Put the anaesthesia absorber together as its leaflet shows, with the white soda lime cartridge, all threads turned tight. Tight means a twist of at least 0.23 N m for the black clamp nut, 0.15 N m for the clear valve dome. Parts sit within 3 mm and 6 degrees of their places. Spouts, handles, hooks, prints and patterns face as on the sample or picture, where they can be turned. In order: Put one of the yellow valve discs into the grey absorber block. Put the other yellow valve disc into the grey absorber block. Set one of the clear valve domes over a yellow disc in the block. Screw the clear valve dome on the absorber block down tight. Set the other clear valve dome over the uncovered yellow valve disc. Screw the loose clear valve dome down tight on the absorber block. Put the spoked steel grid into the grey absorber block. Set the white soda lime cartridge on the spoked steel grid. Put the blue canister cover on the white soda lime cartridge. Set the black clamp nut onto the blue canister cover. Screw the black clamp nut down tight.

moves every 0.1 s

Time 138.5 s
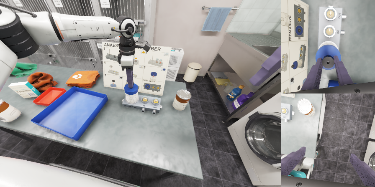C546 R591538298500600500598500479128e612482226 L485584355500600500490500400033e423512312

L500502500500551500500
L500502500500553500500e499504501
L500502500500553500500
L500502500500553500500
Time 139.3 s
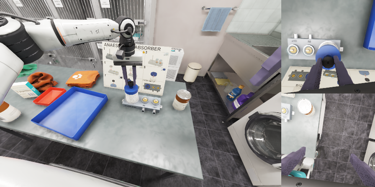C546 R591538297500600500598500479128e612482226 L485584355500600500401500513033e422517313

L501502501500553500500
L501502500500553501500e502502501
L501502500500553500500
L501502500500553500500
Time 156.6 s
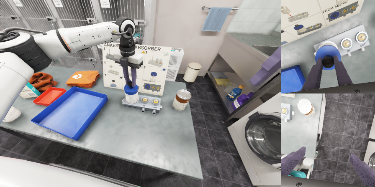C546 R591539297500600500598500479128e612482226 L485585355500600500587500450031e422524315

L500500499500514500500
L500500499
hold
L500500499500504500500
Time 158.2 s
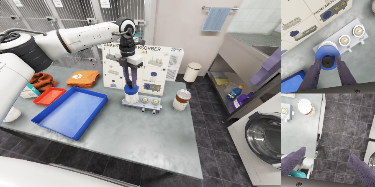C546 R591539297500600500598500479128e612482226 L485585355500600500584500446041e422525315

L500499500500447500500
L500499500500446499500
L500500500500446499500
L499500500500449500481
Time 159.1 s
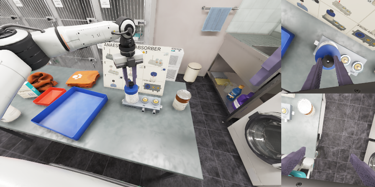C546 R591538297500600500598500479128e612482226 L485585355500600501591500542032e422523314

L500500500500502500500
L500500500500512500500
L500500500500521500500
L500500501500516500500
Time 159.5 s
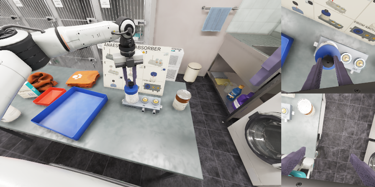C546 R591538297500600500598500479128e612482226 L485585355500600500596500528031e422523314

L501500500
hold
hold
L501500499500503500514
hold
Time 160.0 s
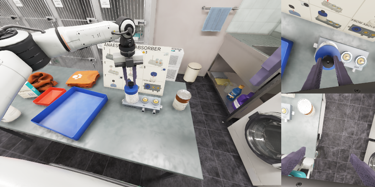C546 R591538297500600500598500479128e612482226 L485585355500600500597500523031e422523314

hold
hold
hold
hold
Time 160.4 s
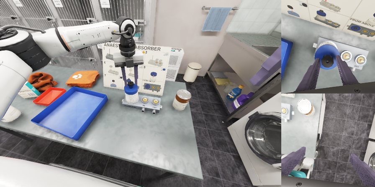C546 R591538297500600500598500479128e612482226 L485585355500600500598500521045e422523314

hold
hold
L499487500500500500540
L498474497500500500540
L494465483500500500540
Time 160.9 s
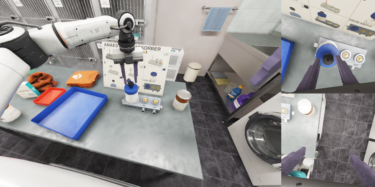C546 R591538297500600500598500479128e612482226 L485579354500600501598500521045e422521314

L488463469500500500540
L483465461500500500540e473482487
L482472458499500500527e473484486
L486483465
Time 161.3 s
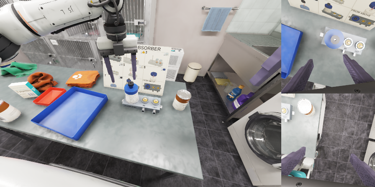C546 R591538297500600500598500479128e612482226 L478564339501600501598499521085e411513309

L491493475
L495499487
hold
hold
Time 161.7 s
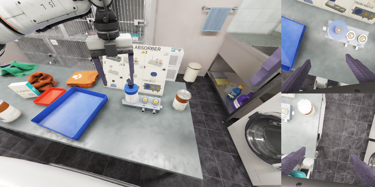C546 R591539297500600500598500479128e612482226 L476562332500600501598499521100e407513307

hold
hold
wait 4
L500500499
hold
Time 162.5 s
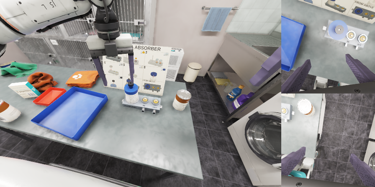C546 R591539297500600500598500479128e612482226 L476563332500600500598500520100e407513307

L500500500
hold
hold
hold
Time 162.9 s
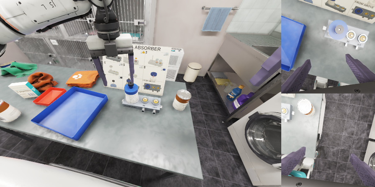C546 R591539297500600500598500479128e612482226 L476563332500600500598500521100e407513307

hold
hold
hold
hold
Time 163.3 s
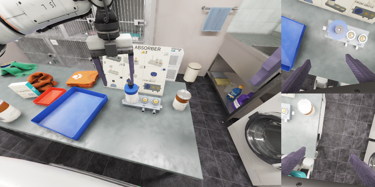C546 R591539297500600500598500479128e612482226 L476563332500600500598500521100e407513307

done
